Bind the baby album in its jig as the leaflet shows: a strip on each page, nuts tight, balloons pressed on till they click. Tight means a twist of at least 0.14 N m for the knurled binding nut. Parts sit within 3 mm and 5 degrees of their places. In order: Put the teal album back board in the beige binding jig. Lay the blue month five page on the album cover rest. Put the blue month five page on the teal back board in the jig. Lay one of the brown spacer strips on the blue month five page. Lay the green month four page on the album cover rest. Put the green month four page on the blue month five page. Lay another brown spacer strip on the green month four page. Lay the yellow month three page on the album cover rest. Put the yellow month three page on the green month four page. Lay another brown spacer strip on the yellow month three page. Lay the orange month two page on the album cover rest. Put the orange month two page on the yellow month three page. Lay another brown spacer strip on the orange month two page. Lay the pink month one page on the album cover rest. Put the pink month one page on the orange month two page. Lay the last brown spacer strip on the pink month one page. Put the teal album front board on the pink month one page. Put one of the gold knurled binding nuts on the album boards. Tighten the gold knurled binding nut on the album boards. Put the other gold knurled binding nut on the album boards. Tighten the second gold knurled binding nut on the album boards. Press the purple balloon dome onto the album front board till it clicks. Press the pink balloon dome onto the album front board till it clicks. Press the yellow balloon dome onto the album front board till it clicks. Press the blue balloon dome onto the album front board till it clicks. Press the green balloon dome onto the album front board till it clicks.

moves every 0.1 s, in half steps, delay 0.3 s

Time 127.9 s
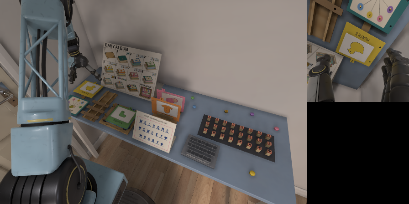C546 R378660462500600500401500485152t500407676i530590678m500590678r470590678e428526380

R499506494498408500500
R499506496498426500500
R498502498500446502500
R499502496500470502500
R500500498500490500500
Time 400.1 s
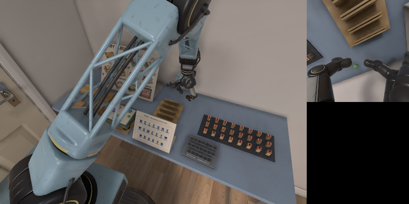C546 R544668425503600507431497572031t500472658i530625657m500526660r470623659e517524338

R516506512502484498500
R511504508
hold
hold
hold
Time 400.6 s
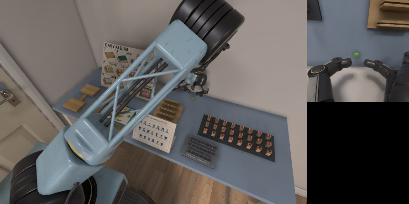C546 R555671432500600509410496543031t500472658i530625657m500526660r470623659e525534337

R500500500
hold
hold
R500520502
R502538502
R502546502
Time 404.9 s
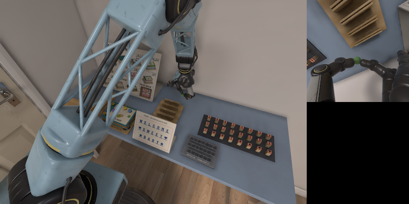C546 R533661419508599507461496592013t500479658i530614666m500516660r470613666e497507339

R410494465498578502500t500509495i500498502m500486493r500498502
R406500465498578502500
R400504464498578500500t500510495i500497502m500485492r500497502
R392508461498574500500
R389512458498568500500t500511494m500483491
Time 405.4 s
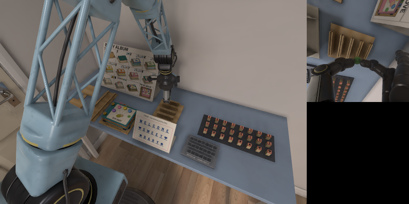C546 R510658409509600501533496594013t500479658i530610668m500516660r470610668e474498343

R389518456498562500500i500498501m500483490r500498501
R387524454500552500500i500497501m500482490r500497501
R394530451500540502500t500512493i500497502m500481489r500497502
R406532453500528502500
R432526462498516500500t500513492i500498501m500480488r500498501
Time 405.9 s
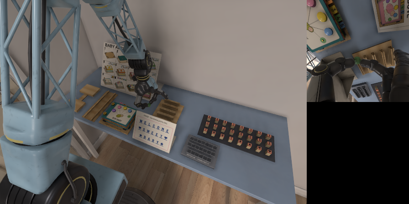C546 R480662398508600495583497555013t500480658i530606670m500516661r470606671e452494346

R457518474498508500500
R476510485500502502500t500514492i500497501m500478487r500497501
R487506490
Rt500515491i500497502m500477486r500497502
hold
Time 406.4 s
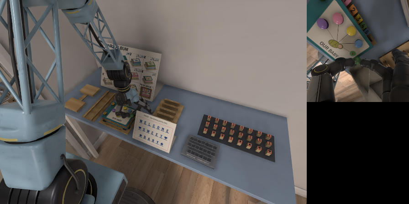C546 R461668387507600493592497538012t500480658i530602672m500516661r470602673e442494348

R500500500i500497502m500476485r500497502
Rt500516490i500497501m500475484r500497501
hold
Rt500517490i500497501r500497501
hold
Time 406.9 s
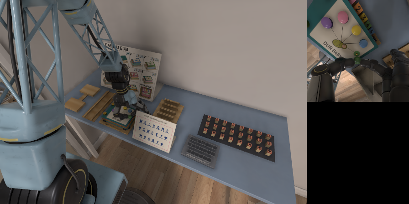C546 R460669387506600493592497539012t500480658i530598675m500515661r470598675e442494348

hold
R497502506
R492502511
R492502513
R494502511
R497504508
R497504504
R498506500
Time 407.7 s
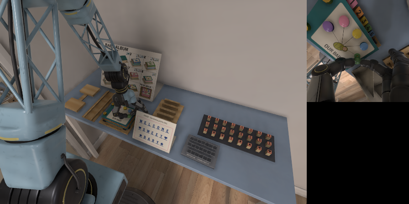C546 R459669389506600493592497539012t500480659i530596676m500516661r470595676e441495349

R500506500
R500508500
R500512500
R500516500
R500520500
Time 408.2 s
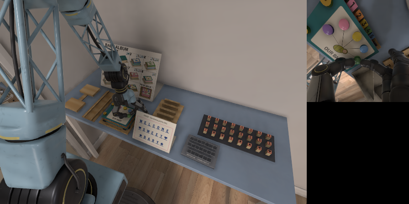C546 R458670390506600493592497539012t500480658i530595676m500516661r470595676e441495350

R500524500
R502520498
R502520498
hold
hold
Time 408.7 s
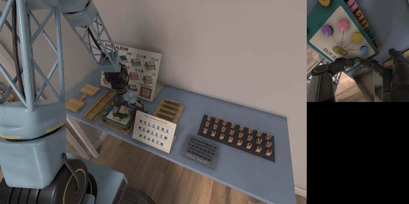C546 R458672390506600493592497539013t500480658i530595676m500516660r470595676e442496352

R500510498t500508496m500486493
R500502498t500501500m500499500
R500500498t500499500m500500501
Rm500501500
R502498498t500498500m500501500
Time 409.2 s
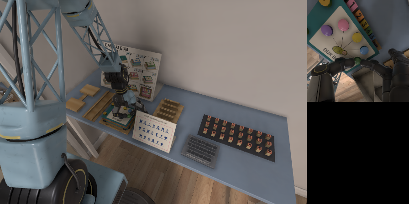C546 R458671390506600493592497539013t500480657i530595676m500516660r470595676e441496351

R500496498t500498500m500502500
R500492498t500495500i500505497m500507500r500505497
R500488500t500493500i500515492m500509500r500516492
R500480500t500495500i500517491r500517491
R500472500t500501500i500520487m500501500r500516490
R498462500t500499500i500514489m500501500r500513490
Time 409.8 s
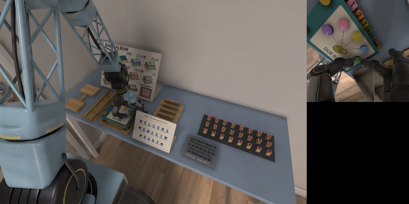C546 R458670390506600493592497539020t500476658i530598674m500520660r470598675e441495350

R492452501t500495500i500511491m500504500r500512491
R475440505504500503500t500491501m500509500
R457432506505500505500t500489503m500511503r500504496
R445438507507500507500t500488508i500502499m500512508r500502498
R442450510507500507500t500488512m500508510
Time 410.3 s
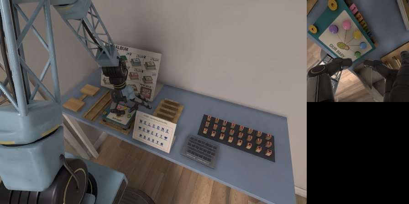C546 R457660390506600494592497539032t500471657i530622659m500527660r470622660e439488339

R456466508505500507500t500489514m500505511
R471478504m500506509
R486488502m500505506
R490492503
hold
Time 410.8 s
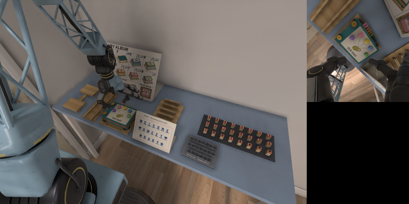C546 R444647392501600500592500539064t500454671i530625657m500541672r470625657e436482326

hold
hold
hold
hold
hold
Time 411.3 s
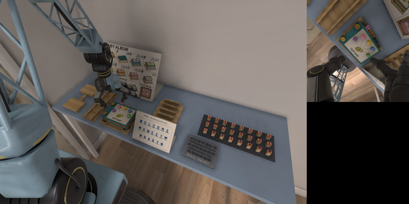C546 R442645392500600500592500539071t500452675i530625657m500546676r470625657e436482326

hold
hold
hold
hold
hold
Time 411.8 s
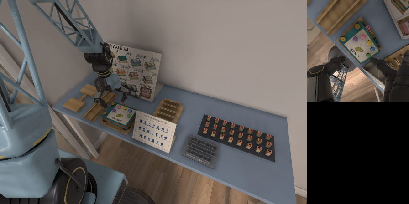C546 R442645392500600500592500539070t500452675i530625657m500546676r470625657e436482326

hold
hold
hold
hold
hold
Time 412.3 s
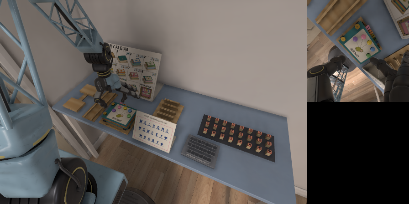C546 R442645392500600500592500539070t500452675i530625657m500546676r470625657e436482326

done
